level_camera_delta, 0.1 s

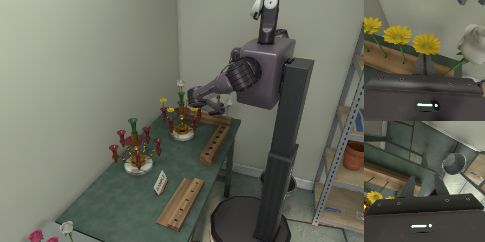R 348 793 1732, 0 100 0, 100 0 8, 44. L 235 875 1623, 11 51 86, 99 0 -12, 5. Base. Camera 984, -1 51 86, 100 3 0

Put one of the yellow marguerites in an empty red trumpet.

R500500500 L500498500500500500502 B500500500
